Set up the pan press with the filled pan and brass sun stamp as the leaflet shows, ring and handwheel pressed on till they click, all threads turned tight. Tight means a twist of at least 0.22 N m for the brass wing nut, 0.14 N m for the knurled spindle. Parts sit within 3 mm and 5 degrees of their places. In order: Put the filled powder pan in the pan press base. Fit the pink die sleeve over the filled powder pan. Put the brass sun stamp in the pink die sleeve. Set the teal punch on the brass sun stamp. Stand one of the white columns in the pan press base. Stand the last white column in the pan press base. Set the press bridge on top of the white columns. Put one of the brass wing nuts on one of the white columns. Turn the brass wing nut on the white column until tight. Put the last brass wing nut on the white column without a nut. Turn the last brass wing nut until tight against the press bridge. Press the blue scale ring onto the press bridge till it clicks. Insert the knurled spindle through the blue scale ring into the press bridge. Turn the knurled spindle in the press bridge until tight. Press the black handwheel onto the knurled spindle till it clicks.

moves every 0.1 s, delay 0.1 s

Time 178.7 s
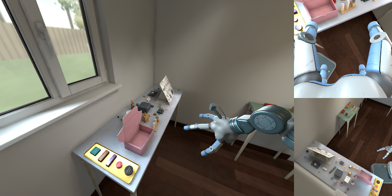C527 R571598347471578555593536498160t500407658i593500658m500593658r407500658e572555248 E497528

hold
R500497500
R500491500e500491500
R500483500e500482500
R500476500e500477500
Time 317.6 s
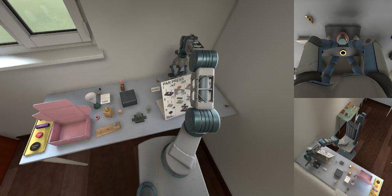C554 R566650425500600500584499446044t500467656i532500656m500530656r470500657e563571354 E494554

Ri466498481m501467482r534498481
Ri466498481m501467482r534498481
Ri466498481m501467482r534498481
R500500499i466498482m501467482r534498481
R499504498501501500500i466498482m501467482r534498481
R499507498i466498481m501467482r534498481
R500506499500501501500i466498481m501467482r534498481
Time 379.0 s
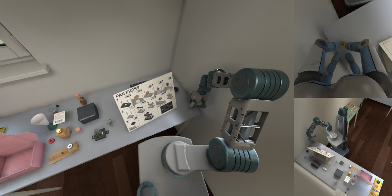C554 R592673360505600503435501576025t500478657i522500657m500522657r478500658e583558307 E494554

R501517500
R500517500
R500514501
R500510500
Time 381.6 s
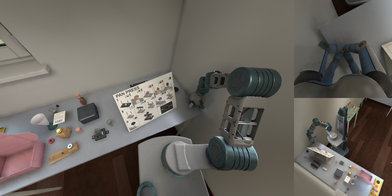C554 R589674365504600503430501571011t500485657i516500657m500515657r486500658e581559312 E494554

R471485541499481500500
R471487541499480500500e487510523
R471487542500480500500
R471487541500480500500i494500497m500493497r508500496
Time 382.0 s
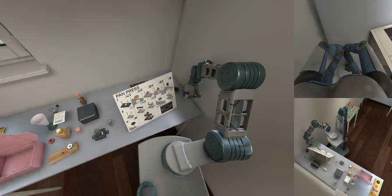C554 R578667381504600503413502549011t500485657i516500657m500515657r486500658e575562321 E494554

R470487542500480501500
R470488542500481501500
R471487541500481500500
R471487541500480500500t500505498i493500497
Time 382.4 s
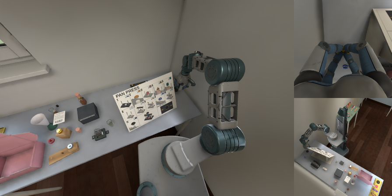C554 R565662399502600503403501522011t500485657i516500657m500515657r486500658e569567334 E494554

R470487542500480500500t500504499i495500498m500494498r507500497
R471487542500481500500t500504498i494500497m500493497r508500496
R471487541501481500500t500505498i493500497m500492496
R470487538501480500500t500506497i492500496m500491495r509500495
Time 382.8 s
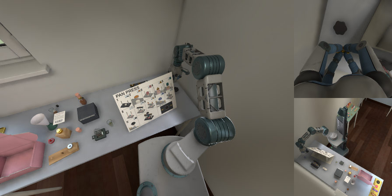C554 R552655419501600503401501490011t500485657i516500657m500515657r486500657e561573348 E494554

R468487533501480500500e477519526
R465489522501481500500r509500496
R463490510501481500500m500494497
R460490496501480500500
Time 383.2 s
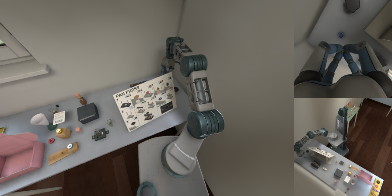C554 R540651429500600503406501465008t500486657i515500656m500513656r487500657e551578356 E494554

R457490486501480500500
R455491479500481500500
R455491476500481500500
R454492475500480500500e484493485
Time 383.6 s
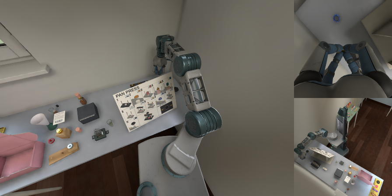C554 R521647423499600504420501440008t500486657i515500656m500513656r487500657e543574352 E494554

R455493475500480501500
R459498478500482501500
R465505481500485500500i494499497m500495498r508499496
R478513488500491500500
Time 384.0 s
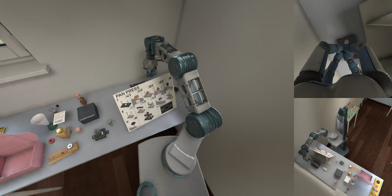C554 R503646414498600504439502420008t500486657i515500656m500513656r487500657e537572347 E494554

R492517496
R501512500
R501505500
hold
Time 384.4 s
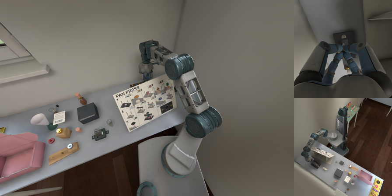C554 R499651412498600504444502417008t500486657i515500656m500513656r487500657e536573347 E494554

Ri494499497r508499496
Ri494499497r508499496
R501497500501500501500i494499497m500496498r508499496
R501494500504500501500t500506497i494499497r508499496
R501490498507500502500i494498497r508498496
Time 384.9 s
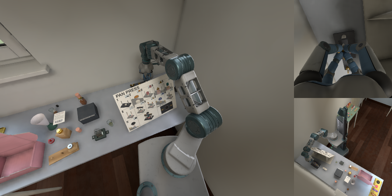C554 R500650412497600505444502418008t500486657i515500656m500513656r487500657e537572346 E494554

R500486497510500502500i494498497r508498496
R501488497511500503500i494498497r508498496
R501497498510500503500i494498497r508498496
R501507498507500502500i494498498r508498496
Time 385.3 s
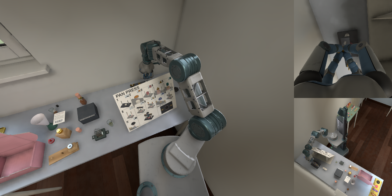C554 R500646411493598519443512419008t500486657i515500656m500513656r487500657e540567338 E494554

R500513499i494498498r508498496
R499511500i494498497r508498496
Ri494498497r508498496
R500501500i494498497r508498496
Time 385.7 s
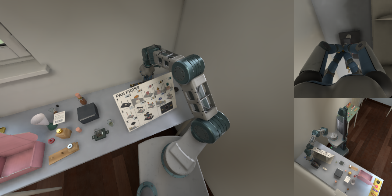C554 R500650411492597523443515419008t500486657i514500656m500513656r487500657e541568336 E494554

Ri494498497r508498496
Ri494498497r508498496
Ri494498497r508498496
R500498500498500499500i494498497r508498496
R500496501495500498500i494498497r508498496
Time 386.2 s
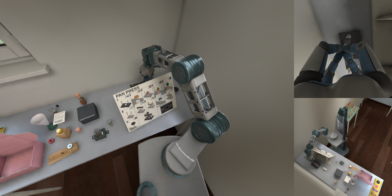C554 R500650411493597523443515419008t500486657i514500656m500513656r487500657e540568337 E494554

R499493503492500498500t500506497i494498497r508498496
R499491503489500497500i494498497r508498496e490510521
R499488503486500496500i494498497r508498496e488512525
R499489503485500496500i494498497m500497499r508498496e487514529
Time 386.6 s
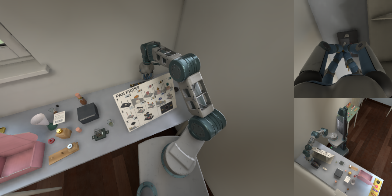C554 R499646412497600507444504418008t500486657i514500656m500513656r487500657e537571345 E494554

R499498504487500496500i494498497r508498496
R500508503490500497500i494498497r508498495
R500514501i495498497m500496498r508498495
R500514500i495498497r508498496
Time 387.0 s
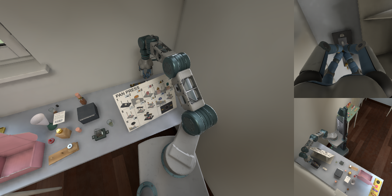C554 R499647412501600493444494418008t500486657i514500656m500513657r487500657e533576354 E494554

R501508499500499500500i495498497r508498496
Ri495498498r508498496
R500500500500500500500i495498498r508498496
R500500500i495498498r508498496
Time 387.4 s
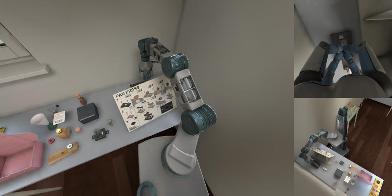C554 R499650412501600492444494417008t500486657i514500656m500513657r487500657e533577354 E494554

Ri495498498r508498496
R500502500i495498498r508498496
R500506500i495498498r508498496
R501508500i495498497r508498496
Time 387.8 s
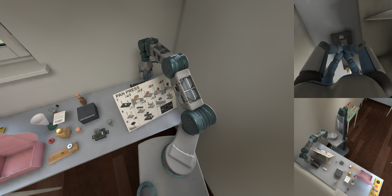C554 R499650412501600492444494417008t500486657i514500656m500513657r487500657e533577354 E494554

R501509501i495498497r508498496
R501509500i495498498r508498496
R500509500i496498498r508498496
R500507500i496498498r508498496
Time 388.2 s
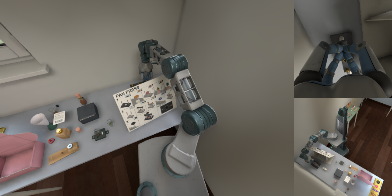C554 R500654412501600492444494417008t500486657i514500656m500513657r487500657e533579355 E494554

Ri496498498r508498496
Ri496498498r508498496
Ri496498498r508498496
Ri496498498r508498496
Rt500504498i497498499m500497499r506498497
Rt500501499i499499499m500499499r502499499
Rt500499500i501500500m500501500r499500500
Rt500498500i503500500m500503500r498500500
Rt500498500i502500500m500502500r498500500
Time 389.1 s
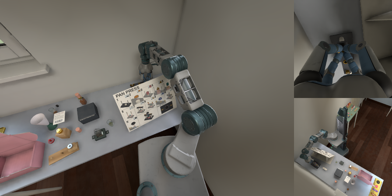C554 R500655412501600492444494417012t500484657i516500656m500515656r485500657e533579355 E494554

hold
hold
R500502499504501501500i499500500
R500502498508506501500
R501501498506525500500i498500500
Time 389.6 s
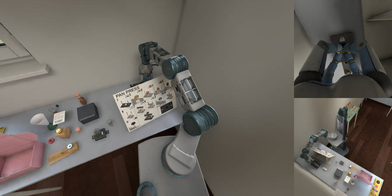C554 R500656412500600498441498419014t500483657i516500656m500516657r484500657e534578351 E494554

R501501499502544499500e502499494
R500501501500554500500r501500499
R500501500500557500500
R500501500500558500500i498500499
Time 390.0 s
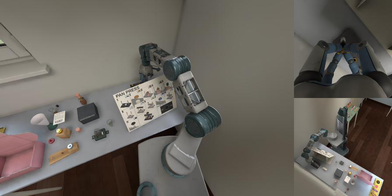C554 R500656412500600500403500477014t500483657i516500656m500516657r483500657e534577350 E494554

R500500501500557500500i498500499r502500499e500500500
R500500501500557500500i497500499
R500501501500557500500
R500501500500557500500r502500499
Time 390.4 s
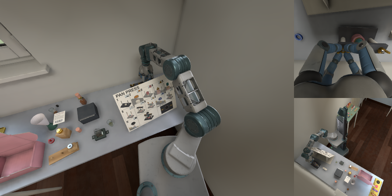C554 R500656412500600500418500557014t500483657i516500656m500516657r484500657e534576350 E494554

R500500500500557500500r503500499
R500500501499557500500i497500498
R500500501500557500500e500501500
R500500500500557500500i496500498
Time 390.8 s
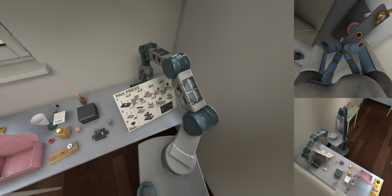C554 R500656412500600500496500600014t500483657i515500656m500516657r484500657e533575350 E494554

R500500500500558500500
R500500501500558500500
R500500500500557500500r503500499
R500500500500557500500e501499499
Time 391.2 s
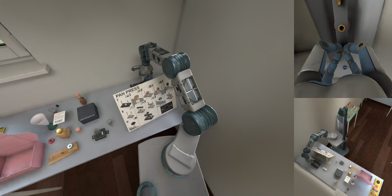C554 R500656412500600500571500570014t500483657i515500656m500516657r484500657e533573351 E494554

R500500500500557500500
R500500500500557500500
R500500500500557500500
R500500500501557500500r504500498
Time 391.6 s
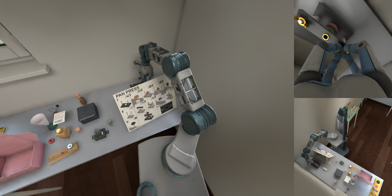C554 R500656412500600500600500495014t500483657i515500656m500516657r484500657e532572351 E494554

R500500500501557500500e500499499
R500500500500557500500i496500498
R500500500500553500500
R500500500500534500500r504500498
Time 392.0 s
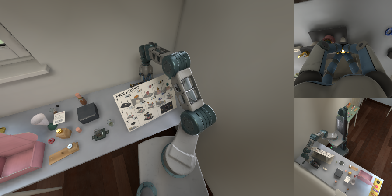C554 R500657412500600500573500432014t500483657i515500656m500516657r484500657e532571351 E494554

R500500500500514500500
hold
hold
R500494500
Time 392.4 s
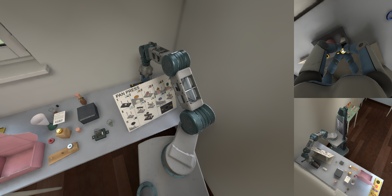C554 R500657412500600500564500423014t500483657i515500656m500516657r484500657e532571351 E494554

R500488500r505500498
R500486500
R500488500500496500500
R500494500500478500500i503500502m500501500r497500501
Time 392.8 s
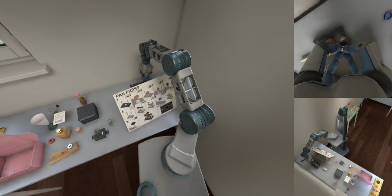C554 R500652412500600500566500425014t500483657i512500654m500516657r488500655e532569350 E494554

R500498500500458500500t500499501i505500503r494500502
R500500500500448500500i506500503m500502501r494500502e502505500
R500500500500446500500
R500500500500446500500t500499500
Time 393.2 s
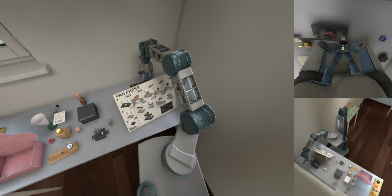C554 R500651412500600500598500482017t500482658i517500657m500518657r483500657e533571350 E494554

R500500500500446500500
R500500500500446500500e502505500
R500500500500446500500i501500500
R501500500500446500500
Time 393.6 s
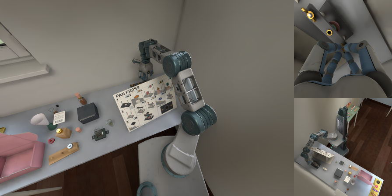C554 R500651412500600500582500557018t500481658i518500657m500518657r482500657e533572350 E494554

R500500500500446500500
R500500500500446500500
R500500500500446500500e502505499
R500500500500446500500
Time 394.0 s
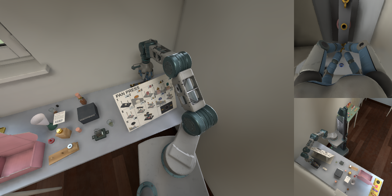C554 R500651412500600500508500600018t500481658i519500657m500518657r482500657e534573350 E494554

R500500500500446500500
R500500500500446500500
R500500500500446500500
R500500500500446500500e501504500
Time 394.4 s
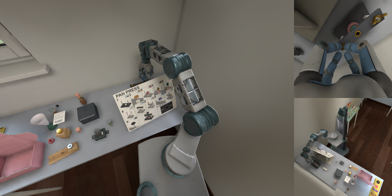C554 R500651412500600500443500582018t500481658i519500657m500518657r482500657e534573350 E494554

R500500500500446500500
R500500500500446500500
R500500500500446500500
R500500500500446500500e501504500
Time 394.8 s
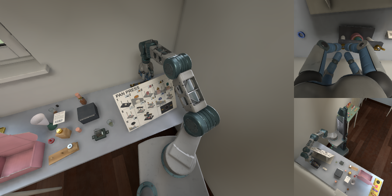C554 R500651412499600500400500508018t500481658i519500657m500518657r482500657e534574350 E494554

R500500500500446500500
R500500500501446500500
R500501500501450500500
R500506500500468500500
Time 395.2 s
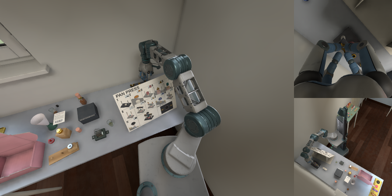C554 R500651412500600500417500444018t500481658i519500657m500518657r482500657e535575350 E494554

R500512500
R500513500500498500500
R500511499500503500500
R500506500500522500500e500504501
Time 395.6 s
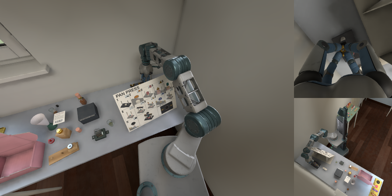C554 R500656412500600500423500437018t500481658i519500657m500518657r482500657e534577350 E494554

R500502500500542500500e500503501
R500500500500551500500
R500500500500553500500
R500500500500554500500
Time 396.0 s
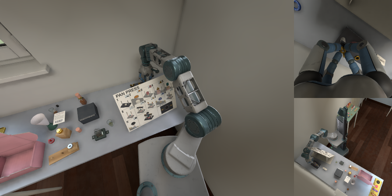C554 R500657412500600500400500498018t500481658i519500657m500519658r482500657e534577350 E494554

R500499501500554500500e499499501
R500500501500554500500
R500500500500553500500
R500500500500553500500
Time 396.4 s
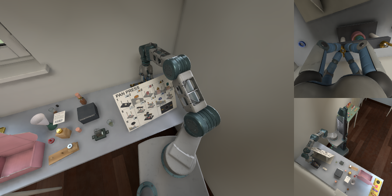C554 R500656412500600500428500569019t500481658i519500657m500519658r482500657e534576350 E494554

R500500500500554500500t500501499e499500501
R500500500499554500500
R500500500500553500500
R500500500500553500500
